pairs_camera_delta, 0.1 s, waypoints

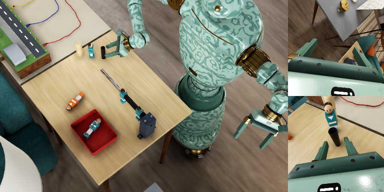R -192 -240 1988, -85 23 48, 4 -87 49, 49. L 401 168 1409, -46 78 43, -89 -38 -27, 110. Base. Camera 1688, 5 -49 -87

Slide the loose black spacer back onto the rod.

R: position x=-26 y=+8 z=+15 rotation rx=-0.3 ry=+0.1 rz=+0.0 grip=-6 | L: position x=+0 y=+0 z=+0 | base forward=+0 left=+0 turn_left=+0.0
